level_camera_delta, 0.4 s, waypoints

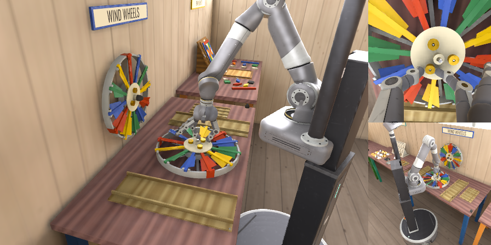R 110 637 1093, -2 100 0, -97 -2 24, 25, tips 0 -26 176, 30 124 157, 0 23 178, -30 124 157. Base. Camera 1520, 1 46 89, 100 -2 0

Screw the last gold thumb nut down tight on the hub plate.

R497502496500493501480t500513495i500497503m500481493r500497503 B500500500
